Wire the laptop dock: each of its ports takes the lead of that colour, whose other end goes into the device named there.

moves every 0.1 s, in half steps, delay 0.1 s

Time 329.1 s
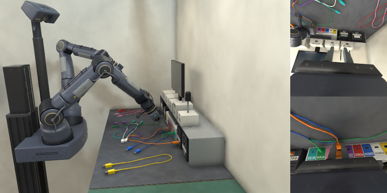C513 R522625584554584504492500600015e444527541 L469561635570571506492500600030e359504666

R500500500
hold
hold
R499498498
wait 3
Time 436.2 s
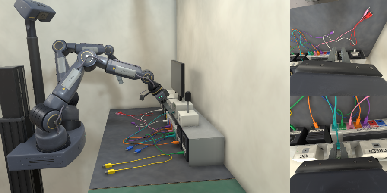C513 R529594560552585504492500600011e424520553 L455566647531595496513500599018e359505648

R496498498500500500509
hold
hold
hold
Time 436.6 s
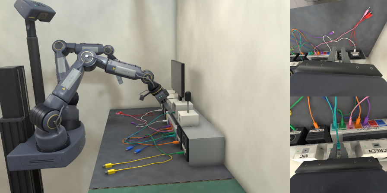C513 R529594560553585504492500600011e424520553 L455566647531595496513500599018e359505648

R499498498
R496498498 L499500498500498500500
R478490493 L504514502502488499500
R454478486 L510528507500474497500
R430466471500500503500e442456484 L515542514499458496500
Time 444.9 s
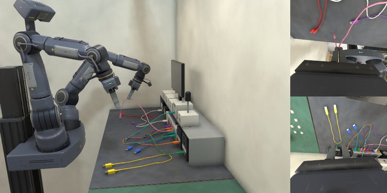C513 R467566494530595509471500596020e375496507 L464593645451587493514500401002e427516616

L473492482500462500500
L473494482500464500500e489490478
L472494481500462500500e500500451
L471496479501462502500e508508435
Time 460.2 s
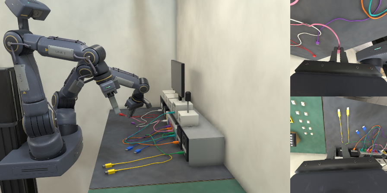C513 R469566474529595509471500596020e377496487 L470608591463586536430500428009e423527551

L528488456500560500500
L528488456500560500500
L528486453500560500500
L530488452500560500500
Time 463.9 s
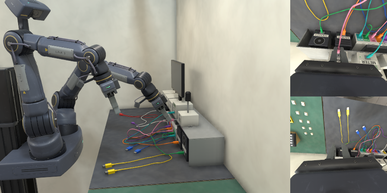C513 R469566474529595509471500596020e377496487 L524594527552585504492500600009e424524557

hold
hold
L506500505501502502500
L517500510500504503500
L521500509
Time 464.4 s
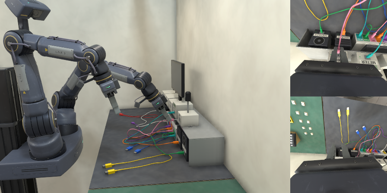C513 R469566474529595509471500596020e377496487 L524594527552585504493500600009e425524557

L516498506
L513498501
L514498502
L515498504
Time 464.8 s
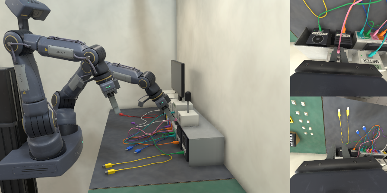C513 R469566474529595509471500596020e377496487 L528594528551586503494500600009e428527558

L518500505
L518500505
L521500505500500497500
L520500503
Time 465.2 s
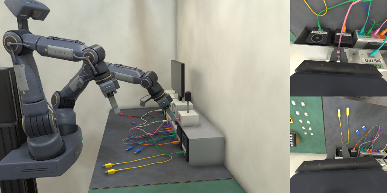C513 R469566474529595509471500596020e377496487 L530594528550586503494500600009e431529558

hold
hold
hold
L518500505
L522500504
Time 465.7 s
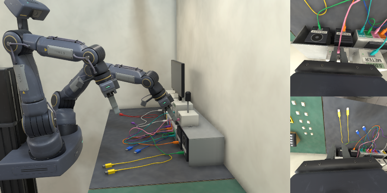C513 R469566474530595509471500596020e377496487 L531594528550587504494500600009e432531558

L523500505
hold
hold
L508500504
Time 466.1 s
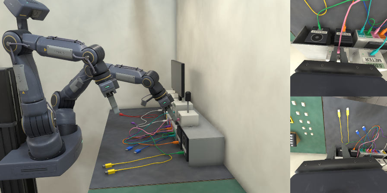C513 R468566474530595509471500596020e377496487 L531594528549587504493500600009e432531558

L498500504
L495500503
hold
hold
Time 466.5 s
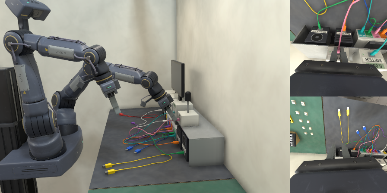C513 R469566474529595509471500596020e377496487 L531594528551586503494500600009e431529558

L497498502500500500510
L497498502500500500509
hold
hold
L492496503
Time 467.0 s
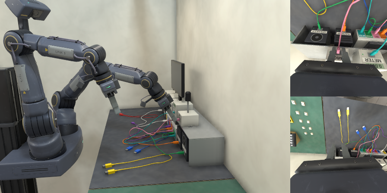C513 R469566474529595509471500596020e377496487 L531594528551586503494500600018e430529558

L476492507
L453486516500498500500
L434482539500490500500
L426488565500482500500
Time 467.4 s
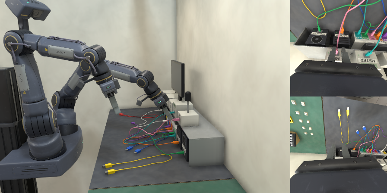C513 R469566474529595509471500596020e377496487 L524593530551586504493500600018e426524559

L428496582500472500500e437450508
L433502589500466500500
L440506592501460502500
L445508595501458502500
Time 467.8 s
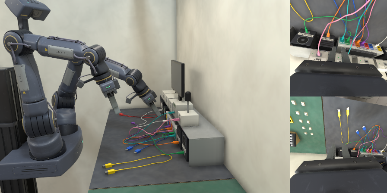C513 R469566474529595509471500596020e377496487 L510592547550586514472500596018e413513561

L449510595500456500500
L449510595500454500506
L451510593501452502500
L454512594501452502500
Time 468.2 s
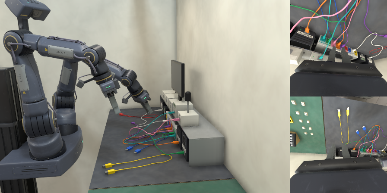C513 R469566474529595509471500596020e377496487 L501594564544586527447500585018e406509561

L455514593500452500500
L454514591500452500500
L456512590500452500500
L455514593500448500500
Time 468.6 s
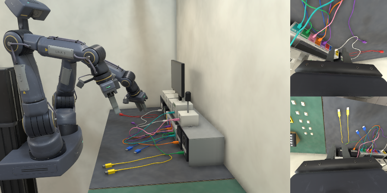C513 R469566474529595509471500596020e377496487 L491597586530586542419500558024e404509560

L457514592500448500500
L456516590500448500500
L457514589498450501500
L458514586498450501500
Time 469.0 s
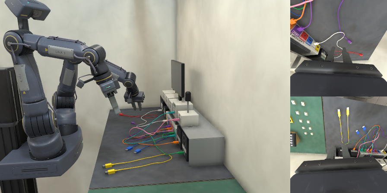C513 R469566474529595509471500596020e377496487 L483600603515586549404500528024e408511560

L459516588500450500500
L458516586500450500500
L458516586500452500500
L458516586500452500500
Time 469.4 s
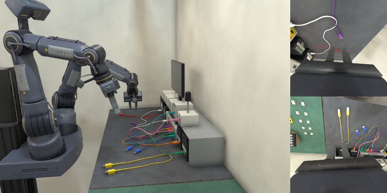C513 R469566474529595509471500596020e377496487 L475604621496586550400500492024e415513564

L457518589500452500500
L457518589500452500500
L459518588500454500500
L457518589500456500500
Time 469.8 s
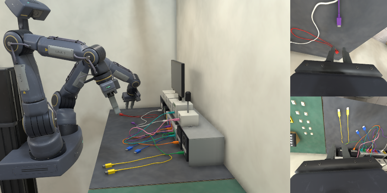C513 R469566474529595509471500596020e377496487 L465608641477587545411500454024e425517571

L457520589500458500500
L457522592500458500500
L460524589502462499500
L459524590502466499500
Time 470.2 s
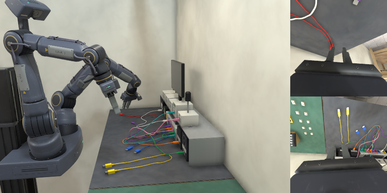C513 R469566474529595509471500596020e377496487 L457613660464587535429500429024e434523584

L464526581500476500500
L466528573500484500500
L476528553
L484522536
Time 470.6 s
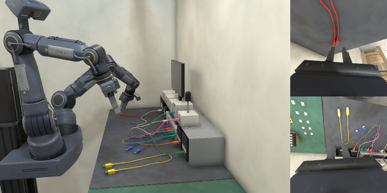C513 R469566474529595509471500596020e377496487 L449619677459586529442500419024e441529598

L493512517
hold
hold
hold
hold
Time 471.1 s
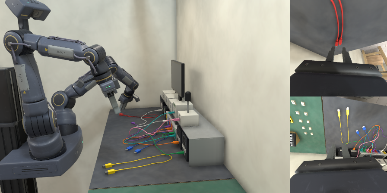C513 R469566474529595509471500596020e377496487 L448621680459586529441500419024e442531602

hold
hold
L499500498
L499500496
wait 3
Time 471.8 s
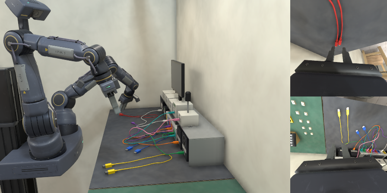C513 R469566474529595509471500596020e377496487 L448621679459586529441500419024e442531602

L506506488500502500489
L515514477500504500500
L518524473500504500500
L514528478
L507526485499502498500
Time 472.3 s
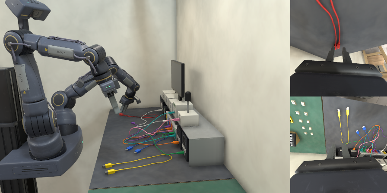C513 R469566474529595509471500596020e377496487 L451624676460586530440500420023e443533599

L503522493
L499514498
L501508502
L502504503
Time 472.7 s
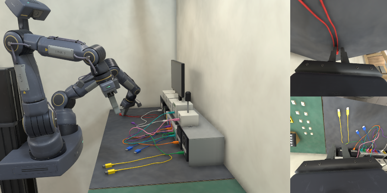C513 R469566474529595509471500596020e377496487 L452629674460587530439500421013e445535599

L502504506
L501504504
L501506502
L501506502
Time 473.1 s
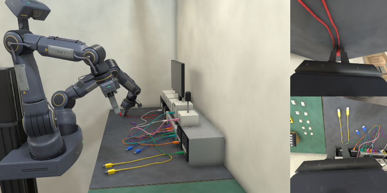C513 R469566474529595509471500596020e377496487 L453630675460587530439500421012e445536600

L501506502500500500488
hold
hold
hold
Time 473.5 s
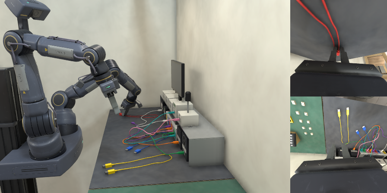C513 R469566474529595509471500596020e377496487 L453630675460586531439500421012e446537599

hold
hold
hold
hold
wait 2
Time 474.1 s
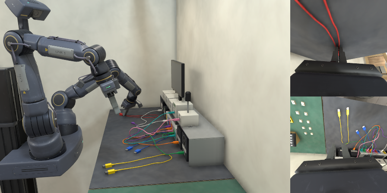C513 R469566474529595509471500596020e377496487 L454630675460586531439501421002e446537599

hold
hold
L499502488
L501500477
L503498466498492501500
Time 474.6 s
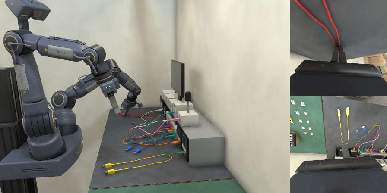C513 R469566474529595509471500596020e377496487 L454630675460586531439501421002e446537599

L504498460500484500500
L502498464500480500500
L500498468499482498500
L497498478499484498500
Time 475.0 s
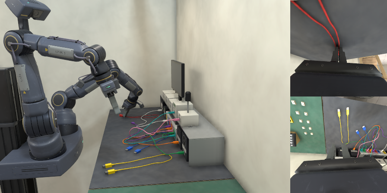C513 R469566474529595509471500596020e377496487 L455630667457586527448500415002e446537595

L497498482500488500512
hold
L499500496
hold
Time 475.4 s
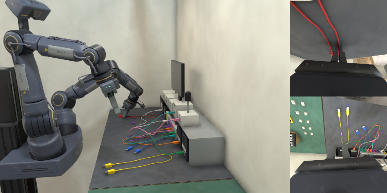C513 R469566474529595509471500596020e377496487 L454630664456586524454500411002e446537594

hold
hold
hold
hold
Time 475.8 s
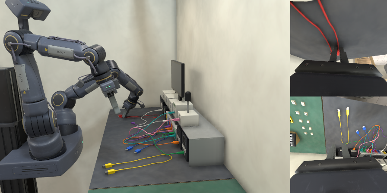C513 R469566474529595509471500596020e377496487 L454630664456586524454500411014e446537594

L498496501
L496488501
L494478502500500500510
L486472505
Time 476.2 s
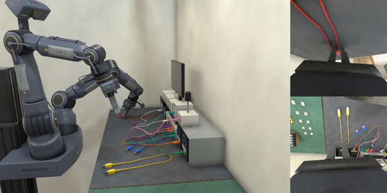C513 R469566474529595509471500596020e377496487 L454628664456586524454500411021e446536594

L480472509
L476480512
L478490511
L487496506
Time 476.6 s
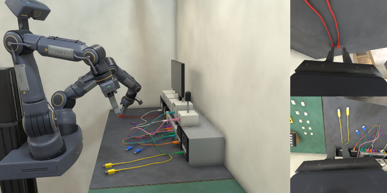C513 R469566474529595509471500596020e377496487 L450624666456586523454500411024e443533594

hold
hold
hold
L497498500
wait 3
L514500492500494500495
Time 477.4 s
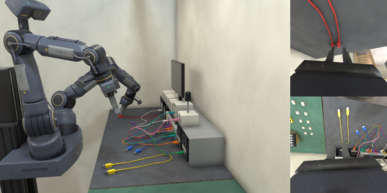C513 R469566474529595509471500596020e377496487 L449624667455586523454500411024e443532595

L531502485500490500500
L537502483500488500500
L532502487499488498500
L511508495499492498500
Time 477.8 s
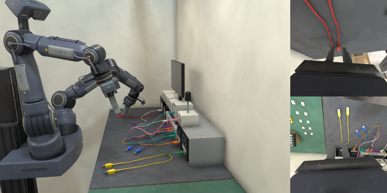C513 R469566474529595509471500596020e377496487 L456624664454586520460500408024e445535595

L486514505
L472520512
L469520515
L472518512
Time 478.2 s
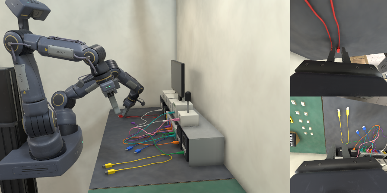C513 R469566474529595509471500596020e377496487 L453627665454587519462500407019e446537596

L475516510
L482510505
L489506505
L494502502
